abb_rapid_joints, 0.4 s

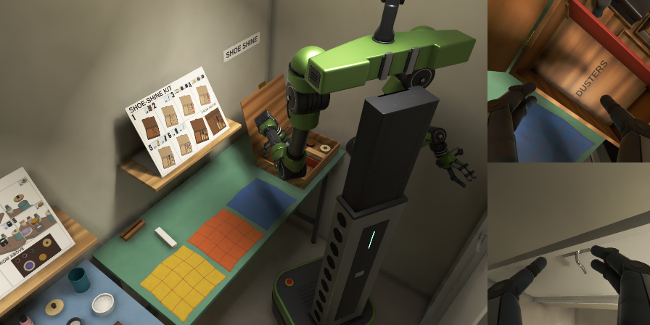R joints 99 -26 126 -29 -77 83, -139 -488 1092, -94 -16 -29, -32 27 91, 66, tips 0 -42 145, 12 41 147, -12 41 146. L joints -6 3 94 41 -104 73, 472 101 959, 11 -6 -99, -47 -88 1, 97, tips 0 57 146, 12 -57 147, -12 -56 147. Torso joints 808. Base. Camera -888 858 2240, 70 -29 -66, -38 -92 0
T_ROB_R: MoveAbsJ [98.6,-25.7,126.1,-28.6,-77.4,83.0], vmax, fine, tool0;
T_ROB_R: g_MoveTo 65.8;
T_ROB_R: Set_thumb [0.0,-41.9,145.0];
T_ROB_R: Set_index [11.5,41.0,146.8];
T_ROB_R: Set_middle [-11.5,40.8,146.2];
T_ROB_L: MoveAbsJ [-6.2,3.0,93.7,41.0,-103.7,73.2], vmax, fine, tool0;
T_ROB_L: g_MoveTo 96.8;
T_ROB_L: Set_thumb [0.0,57.4,146.0];
T_ROB_L: Set_index [11.5,-56.6,147.2];
T_ROB_L: Set_middle [-11.5,-56.5,147.2];
Set_torso [808.0];
Set_base [0.0,0.0,0.0];

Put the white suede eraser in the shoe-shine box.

T_ROB_R: Set_thumb [0.0,-42.5,145.0];
T_ROB_R: Set_index [11.5,41.0,146.9];
T_ROB_R: Set_middle [-11.5,41.1,146.2];
T_ROB_L: MoveAbsJ [4.4,-7.5,104.6,40.9,-98.6,79.3], vmax, fine, tool0;
T_ROB_L: g_MoveTo 115.3;
T_ROB_L: Set_thumb [0.0,66.1,145.4];
T_ROB_L: Set_index [11.5,-64.6,146.6];
T_ROB_L: Set_middle [-11.5,-64.9,146.7];
